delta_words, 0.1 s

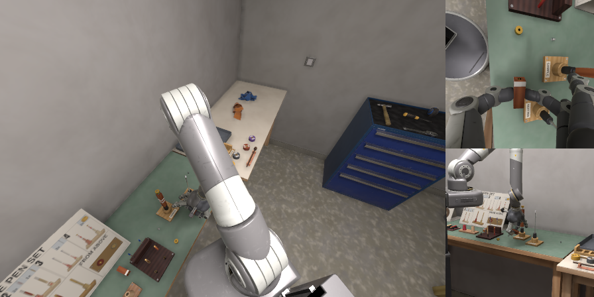R -154 885 379, -36 93 -5, -84 -30 46, 15, tips 0 -21 157, 30 101 174, 0 17 159, -30 101 174. Base. Camera 1834, 0 73 69, 100 0 0

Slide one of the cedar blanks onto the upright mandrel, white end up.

R up 22 away 6 tipnear 4 ccw 7 tipleft 6 close 14t500505498i500497501m500492496r500497501 B500500500
